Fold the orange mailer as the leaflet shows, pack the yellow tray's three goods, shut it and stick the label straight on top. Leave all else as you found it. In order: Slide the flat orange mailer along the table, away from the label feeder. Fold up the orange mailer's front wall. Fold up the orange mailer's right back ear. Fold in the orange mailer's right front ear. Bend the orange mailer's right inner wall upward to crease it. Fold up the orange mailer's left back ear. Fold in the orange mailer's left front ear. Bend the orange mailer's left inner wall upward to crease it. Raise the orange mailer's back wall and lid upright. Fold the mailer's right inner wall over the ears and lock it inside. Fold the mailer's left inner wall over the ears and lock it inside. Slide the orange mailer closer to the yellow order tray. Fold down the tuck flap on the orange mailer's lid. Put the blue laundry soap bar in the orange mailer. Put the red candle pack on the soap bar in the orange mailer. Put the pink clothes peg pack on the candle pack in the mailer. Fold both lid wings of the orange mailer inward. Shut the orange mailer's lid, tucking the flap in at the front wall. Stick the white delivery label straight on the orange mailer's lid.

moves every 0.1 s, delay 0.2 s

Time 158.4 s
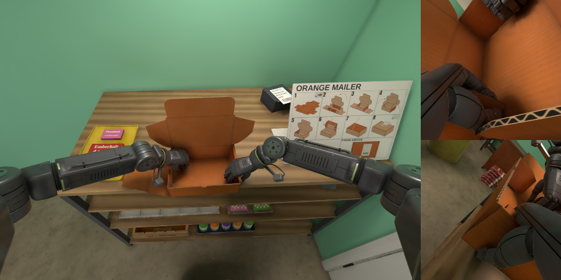C550 R523653332495600501400495491009t514534604i518555604m503557604r490556602l477574592e598585288 L473653347499598518412508452000t512467603i517456604m502458604r489460603l477460592e400582286 E497549

Rt504534479i500492498r500498500
Lr501501500
Rr500500501l500499500
Ri500491497r500502501
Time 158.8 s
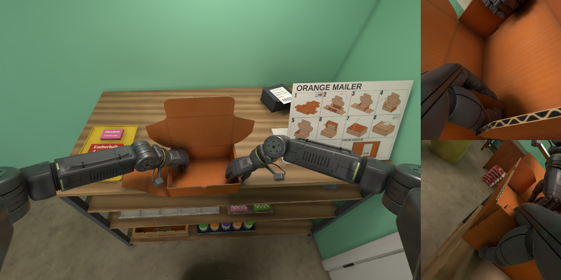C550 R523652331496600500400496491005t514536604i517552603m503554602r490553601l477572592e598585288 L473653346499598517412507452000t512467603i517456604m502459604r489460602l477460592e400582285 E497549

Rr500503500 Lt505471485r501503498
Rr500503500l500499500
Rr500501500
Rr500496499
Rr500496499
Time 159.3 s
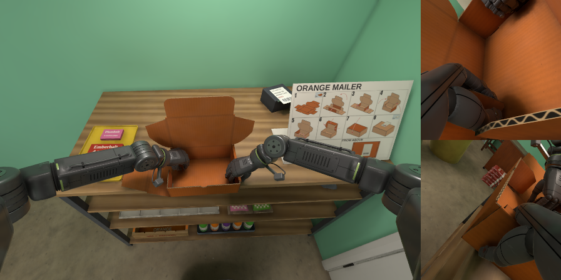C550 R523652331496600499400496491005t514536604i517552604m503554602r490556602l476571592e598585288 L473653346499598517412507452000t512467603i517456604m502459604r489460602l477460592e400582285 E497549

Rr500498499
Rr500501500
hold
R499500499t503530483i500494498
R499504499t503527485i500495498m500501500
R499507499t502526487i500496499m500501501
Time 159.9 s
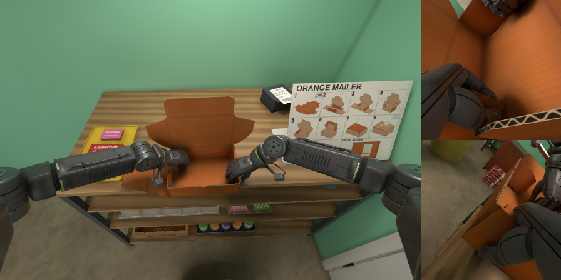C550 R523652331496600500400496491005t514536604i517552604m503554602r490554601l476570592e598585288 L473653346499598517412507452000t512467603i517456604m502459604r489460602l477460592e400582285 E497549

R499510499t502524488i500497499m500502501
R500514499i500498499e496506500
R500517499t501523489i500499500
R500518499
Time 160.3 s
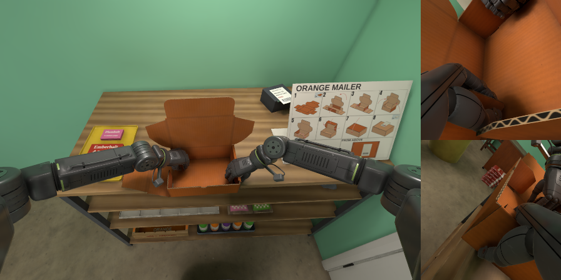C550 R523653332495600501400495491006t515534605i517552603m503555603r490554601l476570592e598585288 L473654347499598518412508452000t512467603i517456605m502458605r489460602l477460592e400582286 E497549

Rt501523489m500501500
R501517499
hold
Rt500522490
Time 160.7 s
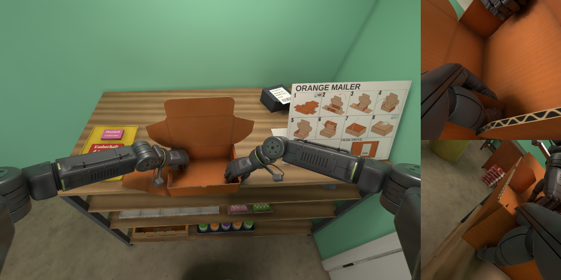C550 R523653333495600501400495491007t515534605i517552604m503556603r490554601l476570592e597585290 L473654348499598518412508452000t511467603i517456605m502458605r489460602l477460592e401583287 E497549

hold
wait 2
R501517498t500513495
Rt500501500i500499500
R501518498t500499500i500501500m500501500r500501500l500501500
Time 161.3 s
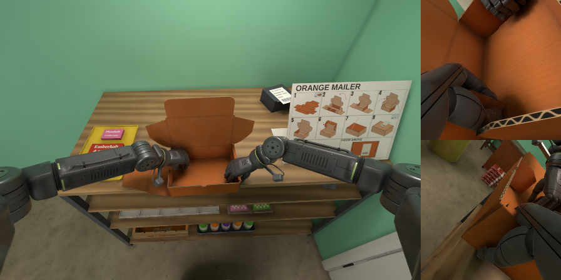C550 R523653333495600502400495492008t515534605i517552604m503556603r490554601l476570592e597585290 L473654348499598518412508452000t511467603i517456605m502458605r489460602l477460592e401582287 E497549

Rt500499500i500502500m500502500r500502500l500502500
R503517498t500500499i500504500m500503500r500503500l500503500
R503517498t500500499i500504500m500503500r500503500l501501500
Rt500499499i500502500
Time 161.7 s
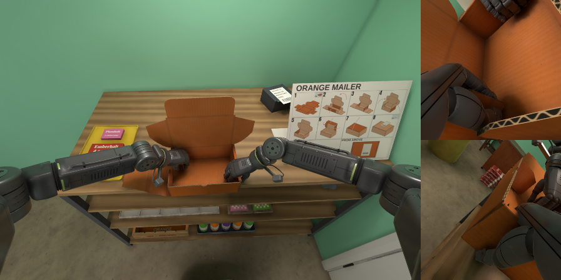C550 R523654333494600502401494491013t515530606i517553604m503558603r490555601l475572592e598586289 L473653347499598518412508452000t511467603i517456605m502458605r489460602l477460592e401582287 E497549

Ri500499500m500499500r500499500
Ri500497500m500497500r500497500l500499500
Rt499501500i500496500m500496500l500498500
Rm500496500
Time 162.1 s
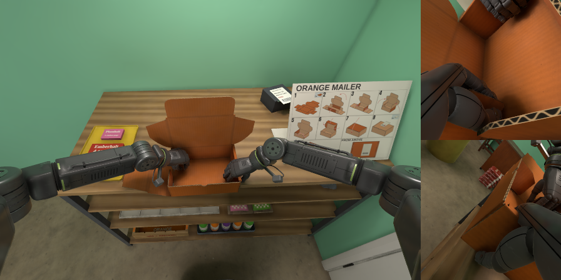C550 R522654333493600502401493492016t515528605i517554604m503559603r490556601l476572592e598586289 L473653348499598518412508452000t511467603i517456605m502458605r489460602l477460592e401582287 E497549

Rt499502500m500496500l500498500
R504515498t497499500i500500502m500499502r500497501l502497499 Lt502484494i499511495m501506497r500501499
R504513498m500498502 Lt500501500i500501500m500501500r500501500
R504510498i500499501m500498501r500497501l502497499 L501504500i500499500m500499500r500499500l500499500
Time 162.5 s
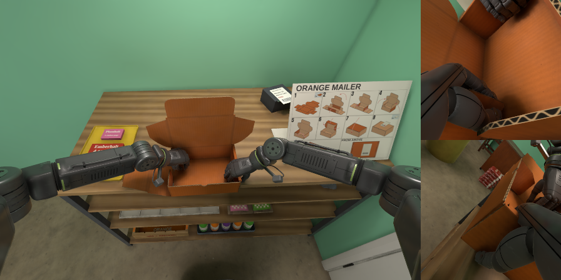C550 R522654333493600502401493492012t515528605i517552604m503554604r490554601l475568592e598586289 L473653347499598518412508452000t511467604i517456605m502458605r489460602l477460592e401582287 E497549

R504507498i500496500m500495500r500495500l501495500 L501503500t501502500i501498500m500498500r500498500l500498500
R504506498i500495500m500495500r500495500l500494500 Lt501502500i501498500m500498499r500497500l500497500
Rm500495500r500495500l500494500 L501502500t501503500i501497500m500497499r500497500l500496500
Ri500495500m500495500r500495500l500495500 L500497499t501510501i501490500m500489500r500488500l499488500
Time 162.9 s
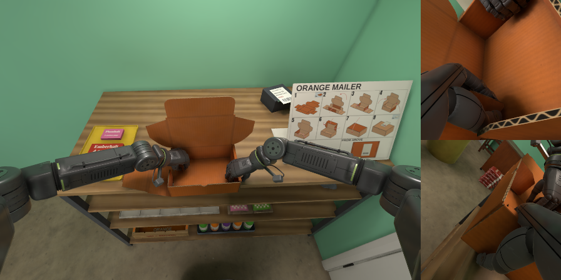C550 R523653332493600501401493492010t512527605i517549605m503550605r490549602l476563592e598586288 L473653347499598517412508452001t511468603i517454605m502456605r489458602l477458592e401582286 E497549

Ri500499500m500495500r500500499l501495500 L498488499t502518501i500483500m501488500r500485500l499482500
Rt501508498i500495498m500498499r500498499l501492500 L494477497500502499500t502525501i500478500m501486501r500482500l499482501
Rt502521492i500489495m501495497r500496498l501488500 L489468492498505497500t501521500i500481500m501485501r501483500l500479500
Rt504532484i499482492m501492495l500488500 L482464485496510495500i500487501m501482501r500482500l501480498
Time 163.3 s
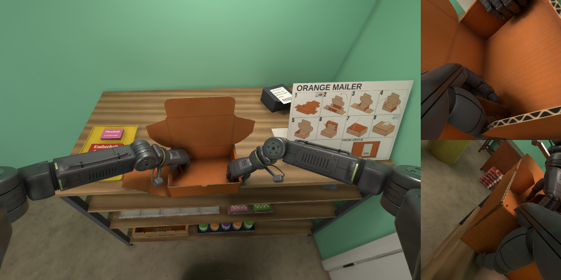C550 R522653332493600501401493491007t512528605i517548606m503547606r490548602l477556592e598586288 L472650346499599517412508453031t513484604i517438605m503444605r489443602l476441592e399581285 E497549

Rt505533482i499481491m501490495r501495498 L477461478494515492500t500505500r500488500
Ri498480491r501494498l501498499 L472460475493518490500r500493500l501495499
Ri498481490m500490495l502497499 L467461473493518489500
L459466474495512489500l500501501
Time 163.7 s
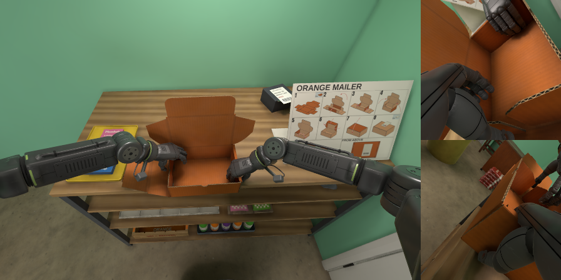C550 R523653332493600501401493491003t513531604i517546605m504547605r490547602l476547592e598586288 L465639340508599512407511464058t513497604i517425606m503427606r489426602l477422590e390573280 E497549

Rt505533482l502498499 L448476476498501491500t500499500
L438486478500491492500
L432493480501485493500
L429496481502482494500l499499500e474482444
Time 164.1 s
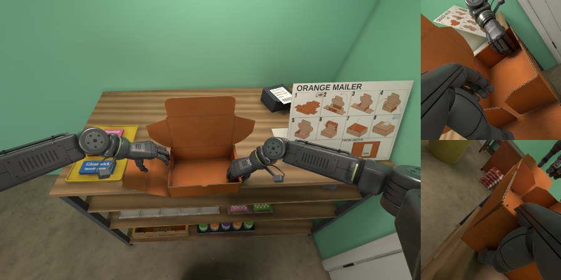C550 R523654332493600501401493491003t513530604i518546605m502546605r490547602l476547592e598586288 L451630332519598508407521469058t513496604i517425606m504426606r490425602l478424591e380570266 E497549

L429497482502481495500
L432502482503482495500
L437510482503483494500
L449524483503486494500
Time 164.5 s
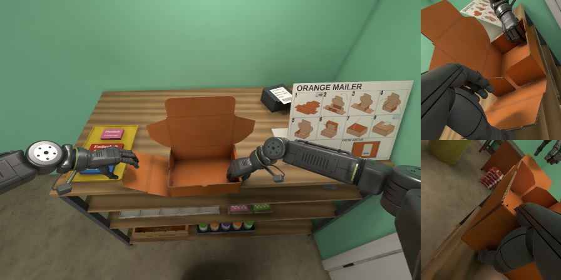C550 R523653332493600501401493491003t513530604i518546605m502546605r490547602l476547592e598586288 L428628327524596514417528452058t513496604i517425606m504426606r490425602l477424591e372564249 E497549

L465538485503490494500
L481548488504494495500
L493552492504497496500
Rr501494497l501499500 L502551496
